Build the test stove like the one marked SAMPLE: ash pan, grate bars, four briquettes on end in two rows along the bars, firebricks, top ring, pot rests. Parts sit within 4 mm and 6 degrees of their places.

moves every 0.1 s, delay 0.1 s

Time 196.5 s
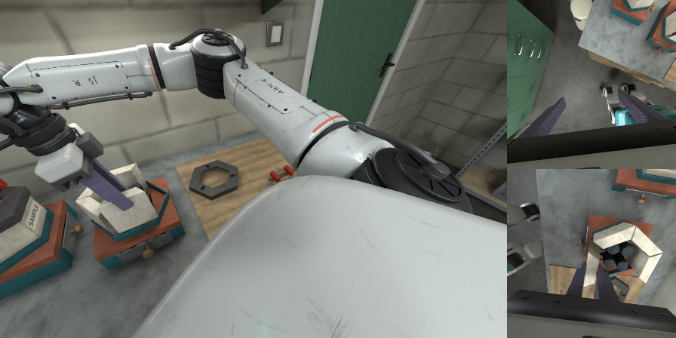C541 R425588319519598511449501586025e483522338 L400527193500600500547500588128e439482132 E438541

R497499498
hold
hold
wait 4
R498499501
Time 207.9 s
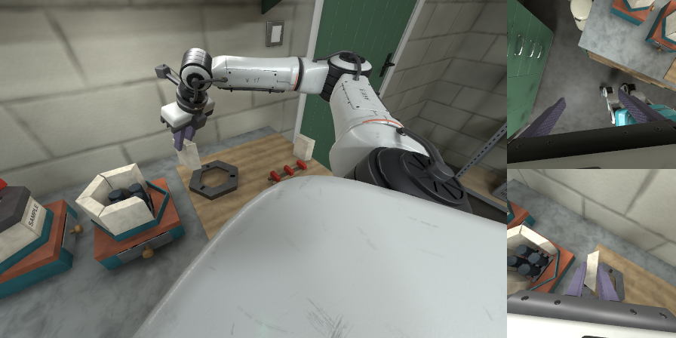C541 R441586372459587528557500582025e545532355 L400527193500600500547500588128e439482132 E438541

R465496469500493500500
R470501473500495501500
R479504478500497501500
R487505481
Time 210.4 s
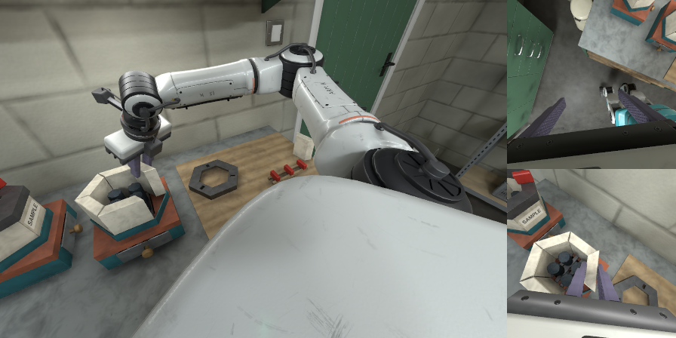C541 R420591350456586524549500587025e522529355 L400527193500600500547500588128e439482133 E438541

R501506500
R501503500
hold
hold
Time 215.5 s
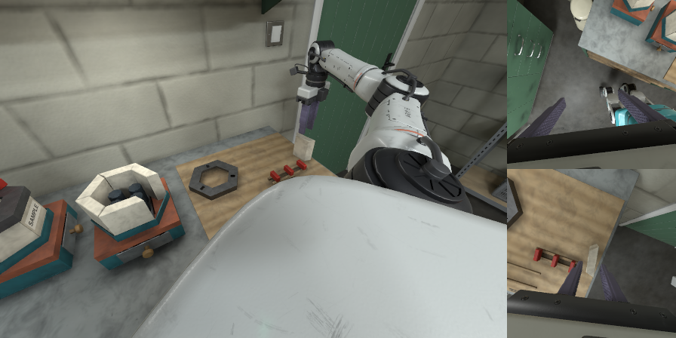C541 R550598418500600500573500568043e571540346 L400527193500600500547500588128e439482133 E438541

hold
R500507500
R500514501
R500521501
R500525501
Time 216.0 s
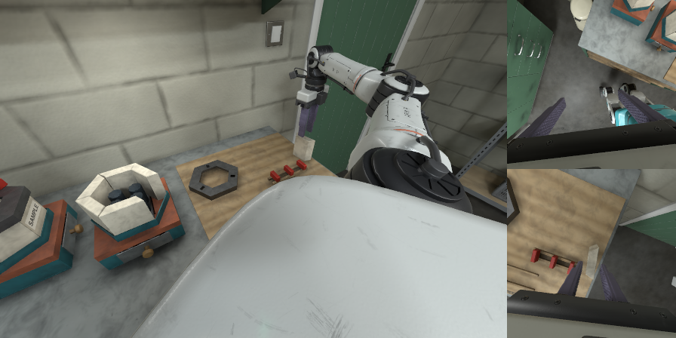C541 R550603418500600500573500568043e571540345 L400527193500600500547500588128e439482133 E438541

R500523500500501500500
R500518500
R499511500e498503501
R500506500e498504500
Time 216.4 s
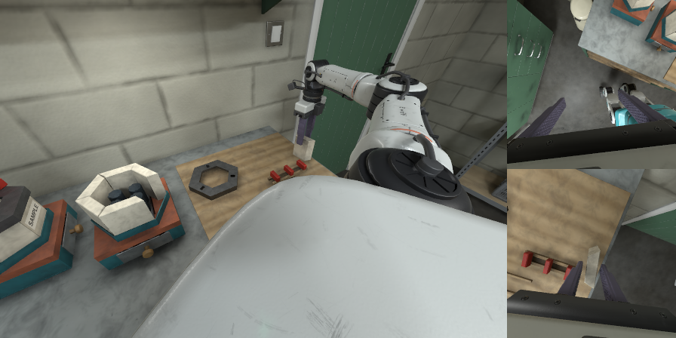C541 R551612418501600500574500568043e571540346 L400527193500600500547500588128e439482133 E438541

hold
hold
R500500500
R500500500500500500472
R500500500
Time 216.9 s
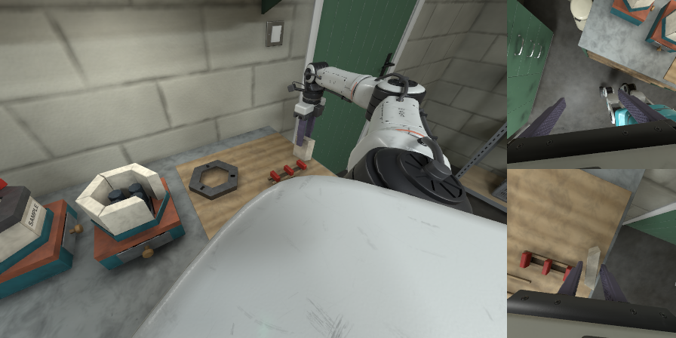C541 R550613418500600500574500568043e571541346 L400527193500600500547500588128e439482133 E438541

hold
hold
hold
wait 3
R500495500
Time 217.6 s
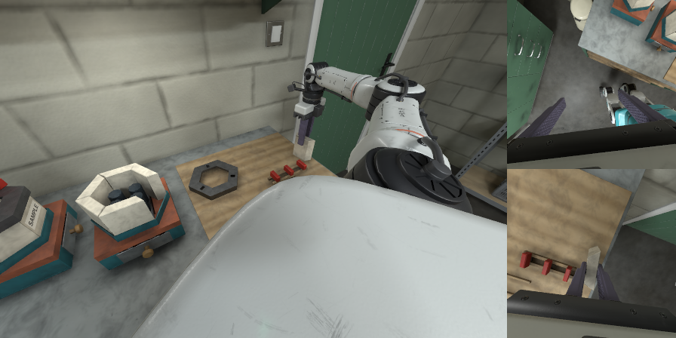C541 R550613418500600500574500568025e570541346 L400527193500600500547500588128e439482133 E438541

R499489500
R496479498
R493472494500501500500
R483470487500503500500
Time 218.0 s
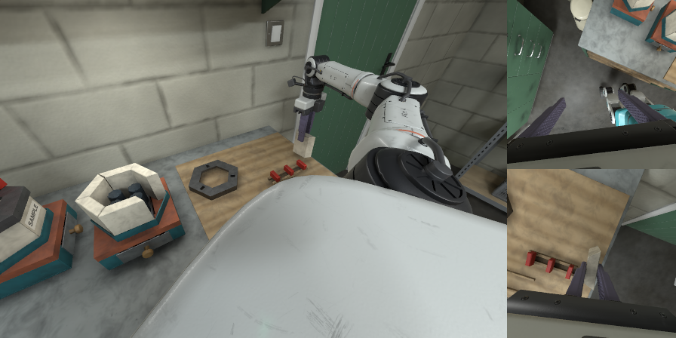C541 R549605417500600500574500567026e571541345 L400527193500600500547500588128e439482133 E438541

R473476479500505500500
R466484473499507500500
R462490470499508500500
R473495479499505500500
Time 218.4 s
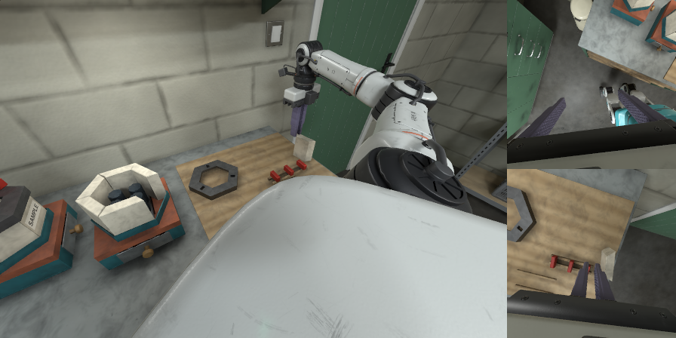C541 R535596406501600501580499560015e574542343 L400527193500600500547500588128e439482133 E438541

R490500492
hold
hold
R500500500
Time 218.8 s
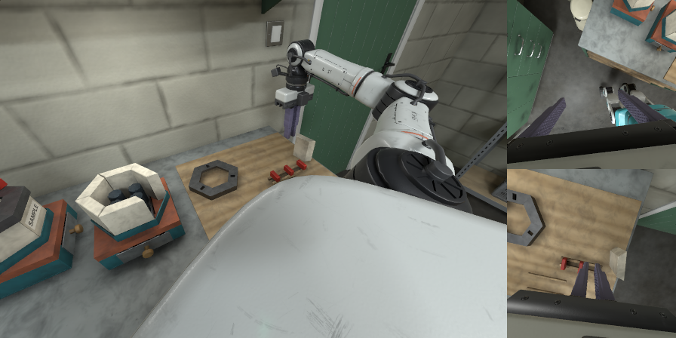C541 R532596404501600500581499559015e574541343 L400527193500600500547500588128e439482133 E438541

R500500500500500500500
R500500500
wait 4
R505501503500499500528
R511501507500498500500
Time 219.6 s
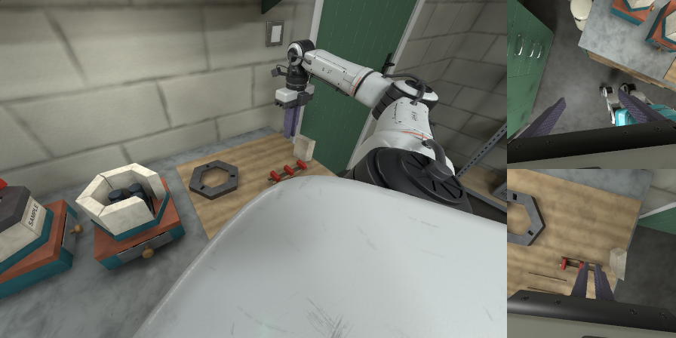C541 R532596404501600500581499559015e574541343 L400527193500600500547500588128e439482133 E438541

R520502514500496500500
R527503519500494500500
R529504521500494500500
R528503521500494500500
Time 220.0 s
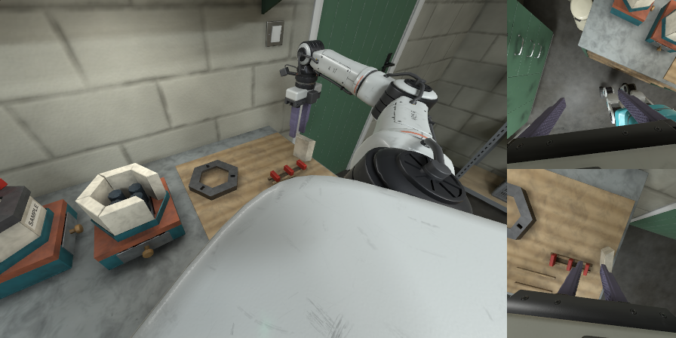C541 R542597411500600500577500564043e574541344 L400527193500600500547500588128e439482133 E438541

R522502516501495500500
R514502509501497500500
R507501504
R502500502
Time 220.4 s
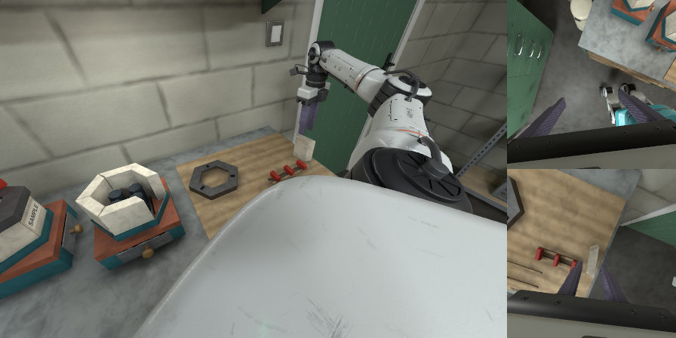C541 R550599417500600500573500569043e572540345 L400527193500600500547500588128e439482133 E438541

hold
hold
hold
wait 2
R499506500
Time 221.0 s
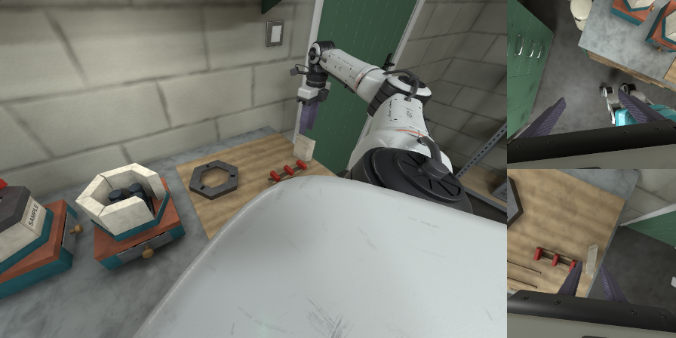C541 R551598417500600500573500569043e571540345 L400527193500600500547500588128e439482133 E438541

R499513500
R500521499
R500525499
R500523500
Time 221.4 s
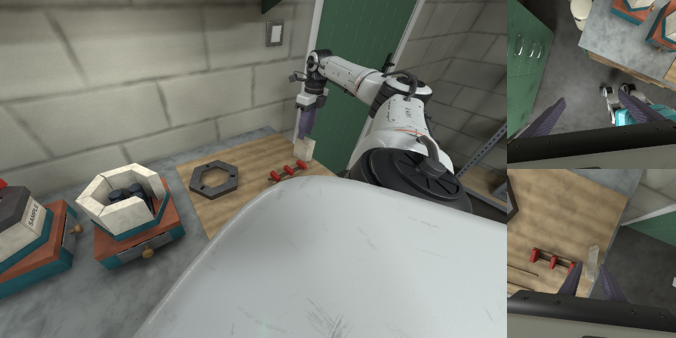C541 R550605417500600500573500569043e572540345 L400527193500600500547500588128e439482133 E438541

R501518500
R500511500
R500506500
hold
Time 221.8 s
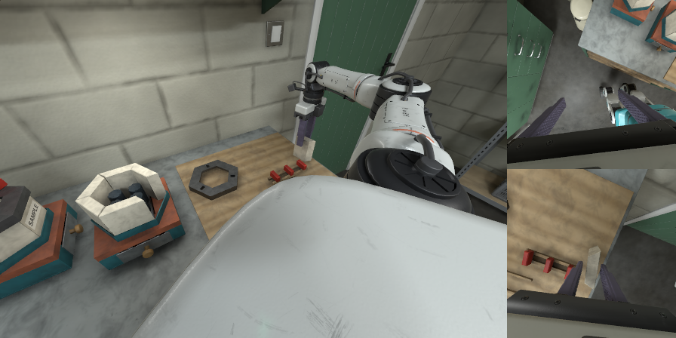C541 R550612417500600500573500569043e572540345 L400527193500600500547500588128e439482133 E438541

hold
R500500500500500500472
hold
hold
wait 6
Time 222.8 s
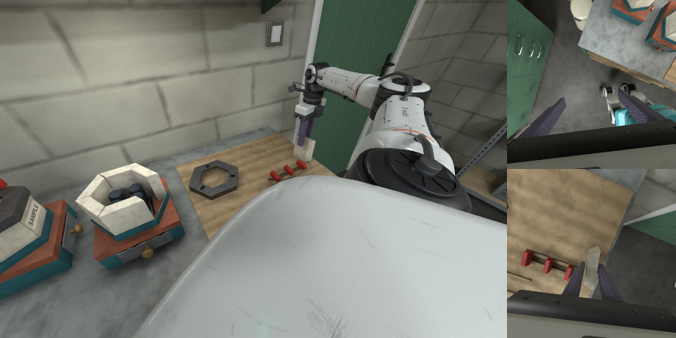C541 R550613417500600500573500569024e572540345 L400527193500600500547500588128e439482133 E438541

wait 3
R500495500
R499489500
R497479498
R493471495500501500500
